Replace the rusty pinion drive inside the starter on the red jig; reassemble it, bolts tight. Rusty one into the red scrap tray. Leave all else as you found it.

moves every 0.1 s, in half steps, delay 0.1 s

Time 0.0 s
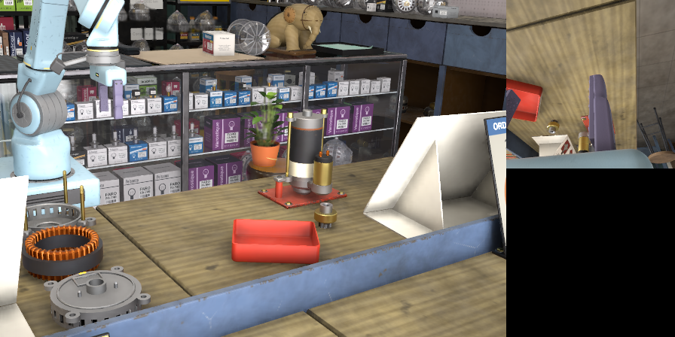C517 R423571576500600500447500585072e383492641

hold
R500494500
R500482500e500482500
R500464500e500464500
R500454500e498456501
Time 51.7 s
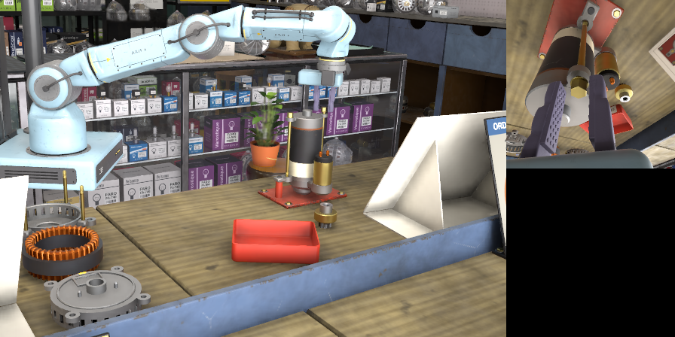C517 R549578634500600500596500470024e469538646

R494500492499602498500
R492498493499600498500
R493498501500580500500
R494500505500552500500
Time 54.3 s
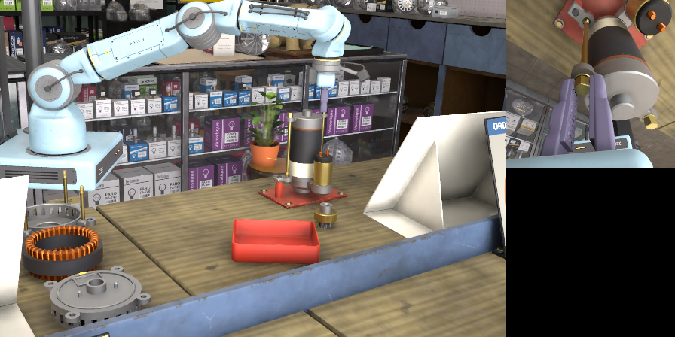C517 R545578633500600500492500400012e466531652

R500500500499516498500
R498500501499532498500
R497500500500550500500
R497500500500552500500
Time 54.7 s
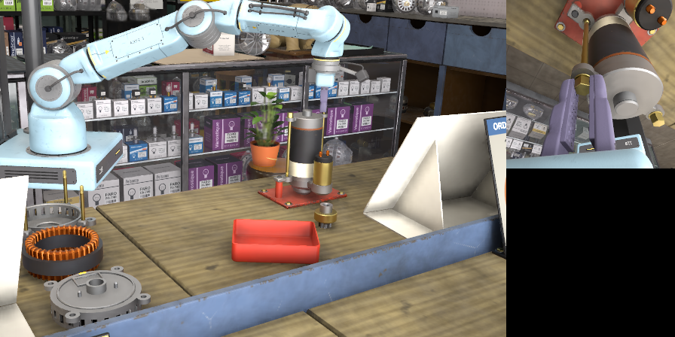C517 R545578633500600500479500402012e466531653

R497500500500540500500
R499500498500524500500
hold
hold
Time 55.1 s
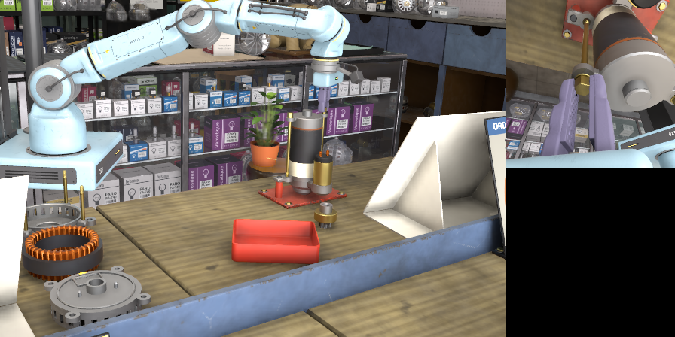C517 R545579633500600500451500413012e466531654

hold
R499500498500498500500
R500500497500484500500
R500500497498464501500
R503500498500434500500
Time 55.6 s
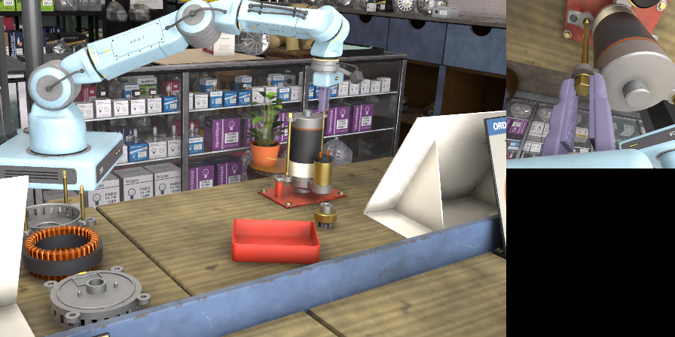C517 R545579633500600500452500412012e466531654

R503500498500408500500
R504500499500396500500
R506500501501400502500
R504500502501422502500
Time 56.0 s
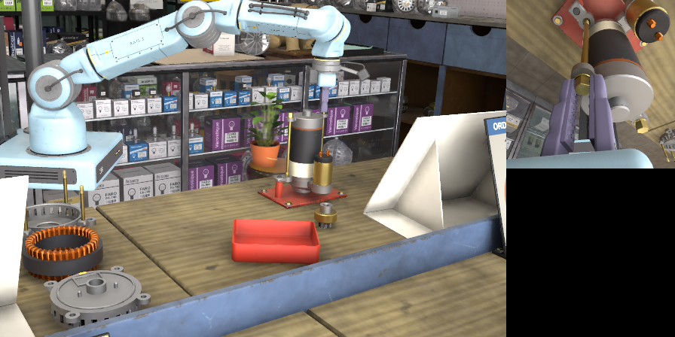C517 R546578633500600500514500401012e466531651

R501500502500450500500
R501500502500476500500
hold
hold
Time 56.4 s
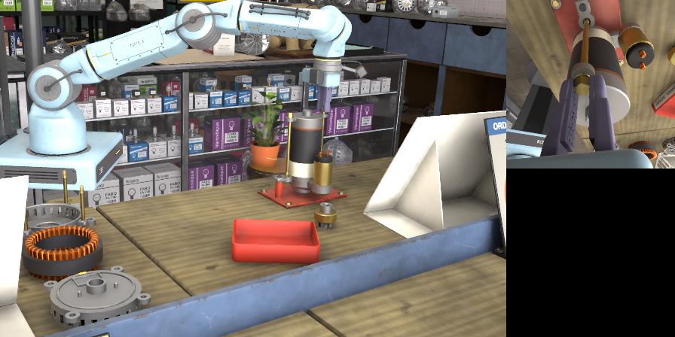C517 R546578633500600500553500415012e467532649

R498500501500500500512
hold
hold
hold
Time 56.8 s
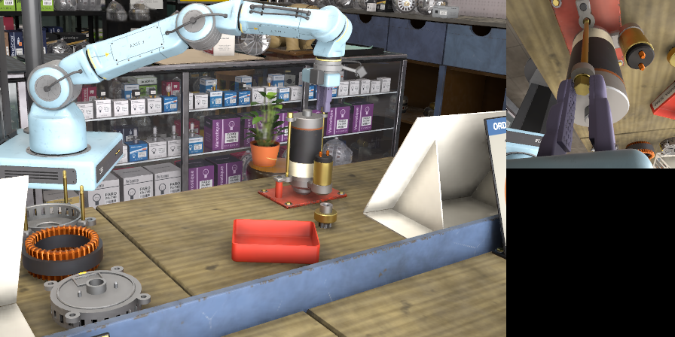C517 R546578633500600500554500416018e467532649

R500498503
R500486500
R500470497
R498454494500504500500
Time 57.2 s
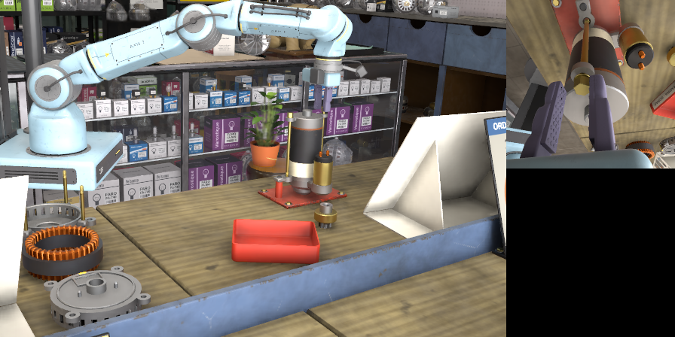C517 R546577633500600500554500416024e467533649

R493446491500506500500
R479458486500514500500
R468478479500522500500
R460490475500526500500
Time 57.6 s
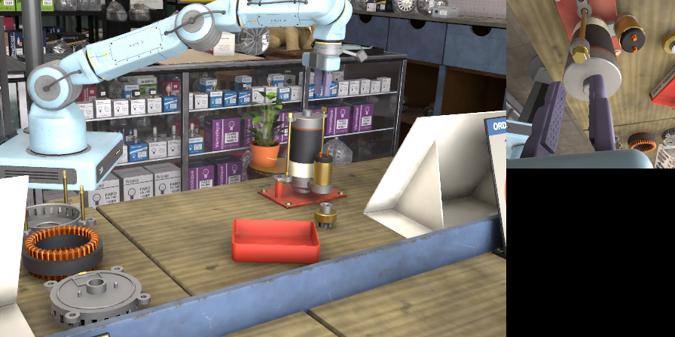C517 R544568631500600500549500413024e466530647

R451496467500532500500
R438500459500540500500e453424508
R436506456500542500500
R441512460500540500500
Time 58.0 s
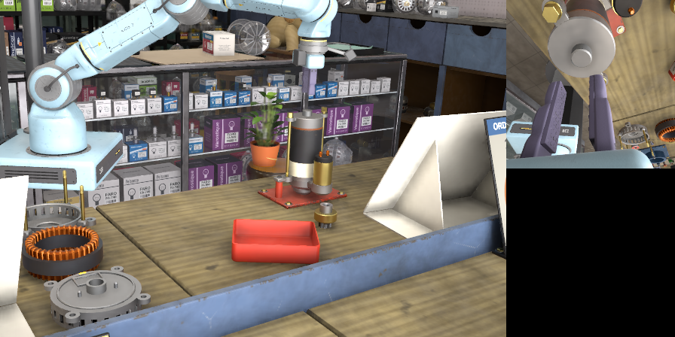C517 R534567624500600500526500403024e457514650

R458522472498530501500
R476532486498516501500
R492528493500506500500
R499512498
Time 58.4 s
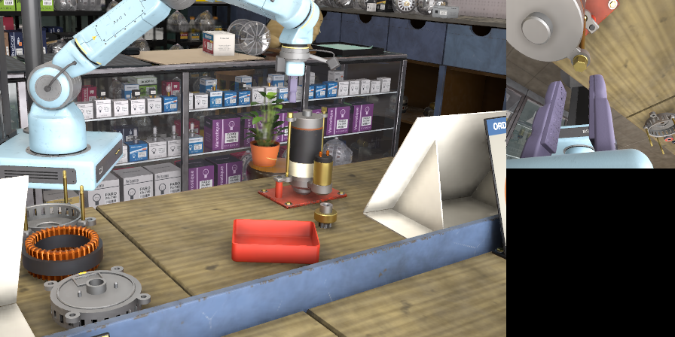C517 R524571617500600500504500400024e452507651

hold
hold
hold
hold
R500518503500498500500
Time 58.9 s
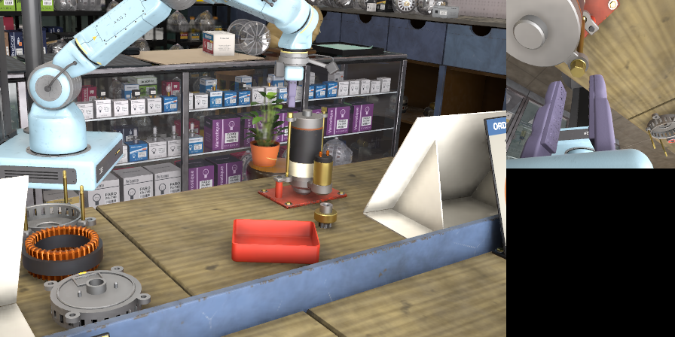C517 R524573617500600500503500400024e452508651

R499532506500496500500
R501534507500496500500
R501522507
R499512506
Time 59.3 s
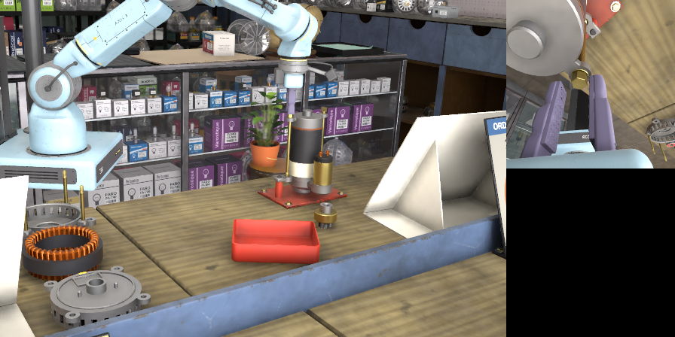C517 R524578618500600500505500400024e453509652

hold
hold
hold
R500500500500500500476
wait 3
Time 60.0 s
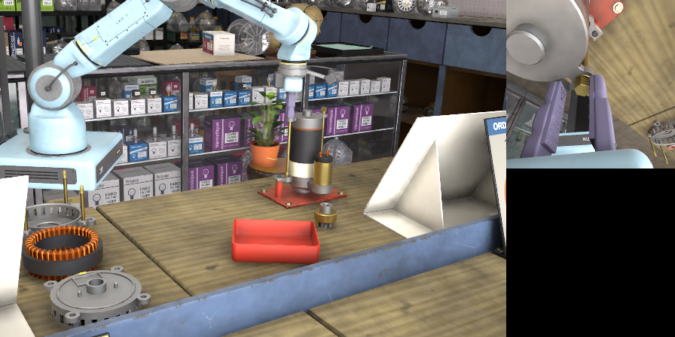C517 R524580619500600500506500400024e453509652

hold
hold
hold
hold
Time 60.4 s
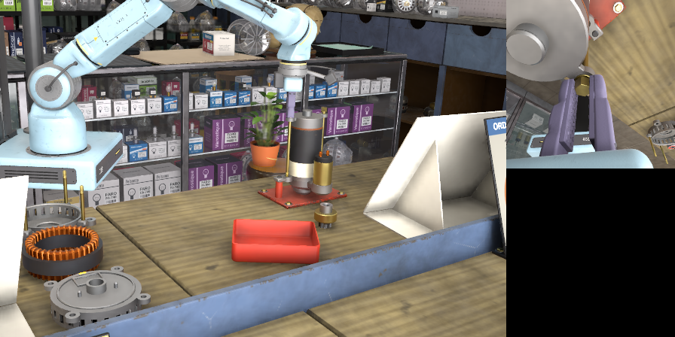C517 R524580619500600500506500400013e453509652

R500500500500492500500
R500500500500478500500
R501500502500452500500
R501500502500424500500
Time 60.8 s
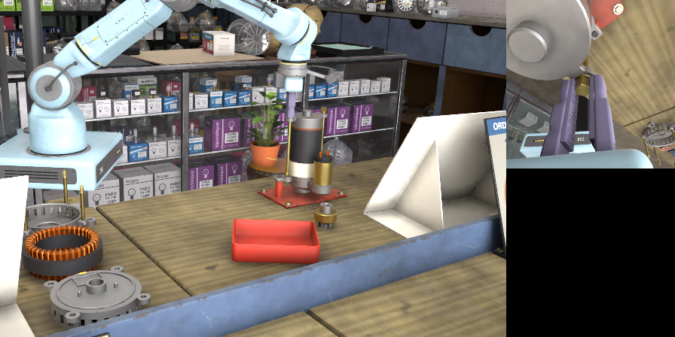C517 R524580619500600500510500401012e453508652

R502500503501404502500
R504500505501394502500
R502500506501388502500
R501500507501390502500
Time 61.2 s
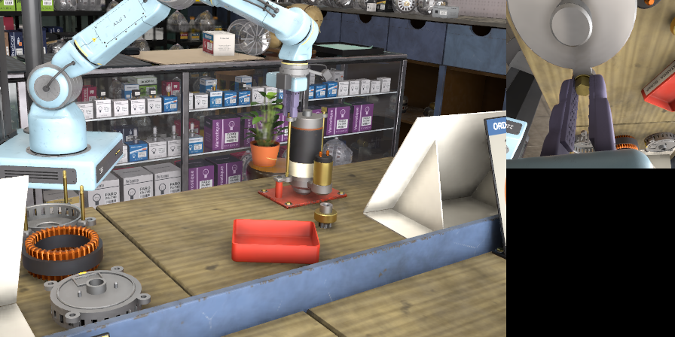C517 R525580619500600500572500431012e452507647

R501500507501390502500
R498500507501390502500
R498500507501392502500
R496500508501390502500
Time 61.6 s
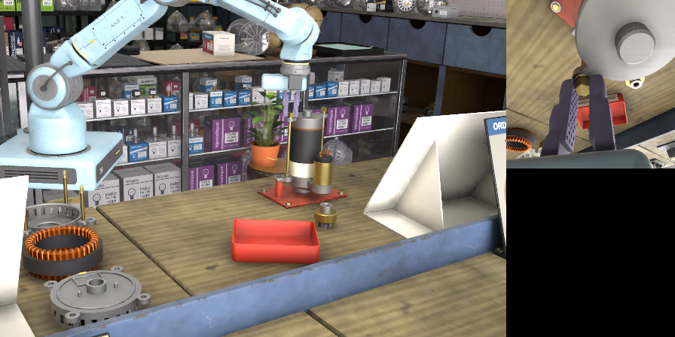C517 R526580620500600500600500496012e450507641

R495500506501388502500
R492500506501390502500
R492500506501392502500e488496469
R491500505501392502500
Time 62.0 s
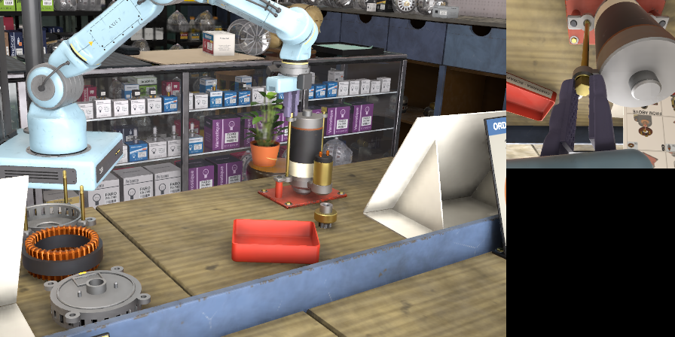C517 R525579621500600500570500571012e448506636

R491500502501390502500
R491500502501390502500
R490500500501392502500
R492500499500390500500
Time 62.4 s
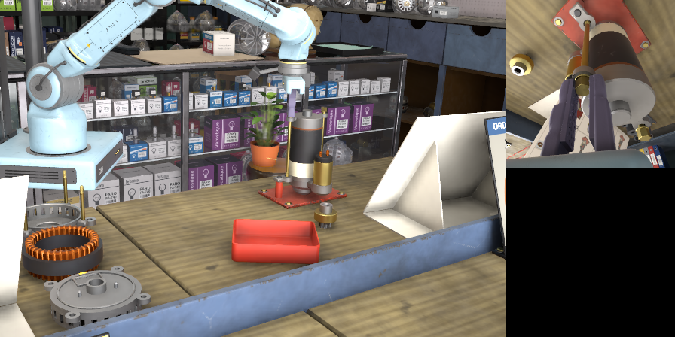C517 R524579622500600500496500600012e446506630

R493500498500392500500
R493500498501394502500
R495500496501394502500
R496500495501396502500
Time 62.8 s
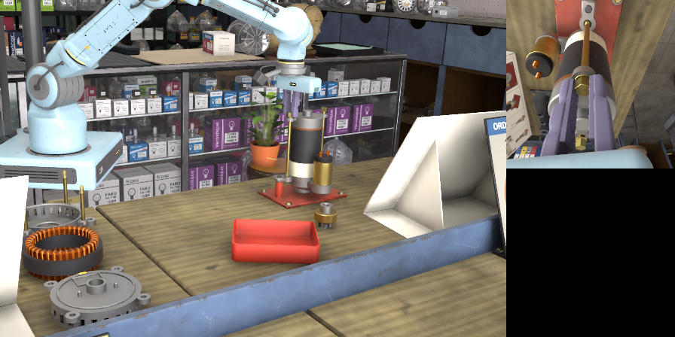C517 R523579621500600500418500558012e445506625

R496500495501396502500
R499500496501396502500
R499500496503396500500
R500500497503398500500e496514472
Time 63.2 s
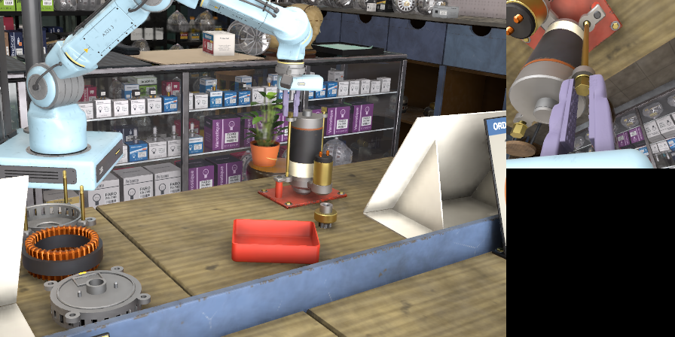C517 R523579620500600499401500483012e444508620

R500500497500406500500
R502500499500432500500
R500500500501458502500
R500500500501480502500
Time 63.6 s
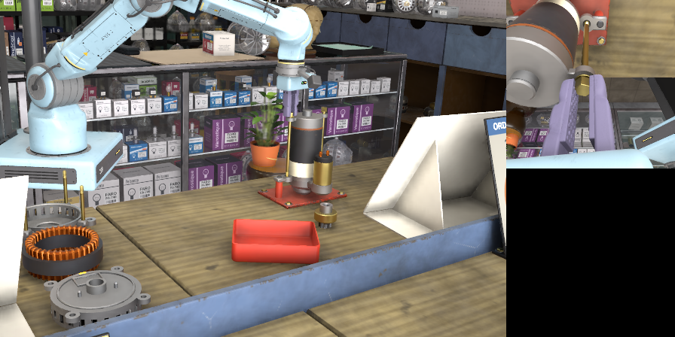C517 R523579619500600499433500426012e444510616

hold
hold
R496500498500500500512
R495500496500504500500
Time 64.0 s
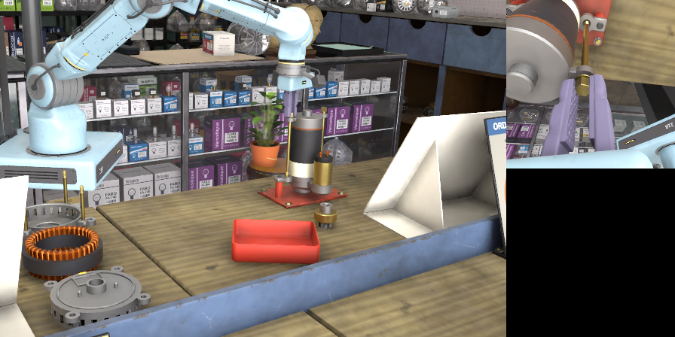C517 R523579619500600500440500420012e444510615

R492500496500518500500
R494500499500534500500
R495500504500562500500
R495500506500588500500
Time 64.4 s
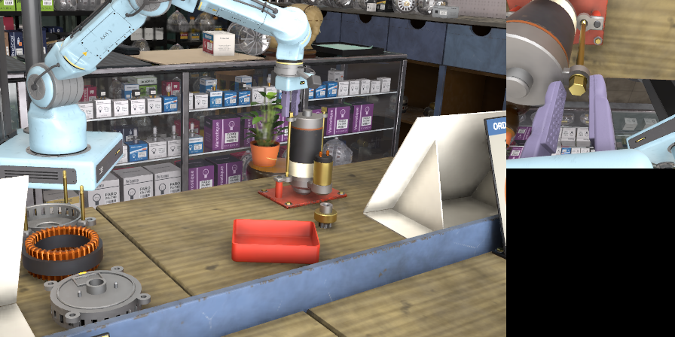C517 R522579619500600500433500426024e443509615

R496500508500598500500
R497500510500598500500e501490517
R500500510500602500500e502492519
R502500509500602500500e503492523
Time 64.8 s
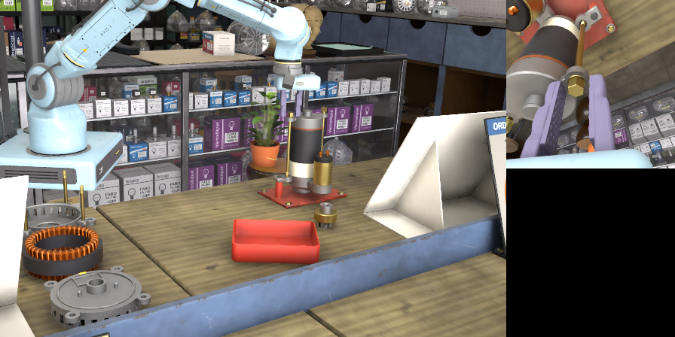C517 R521579620500600500400500491024e443507619

R505500509500602500500e505494526
R505500509500606500500e506494528
R506500508498604501500e508496527
R509500505498606501500
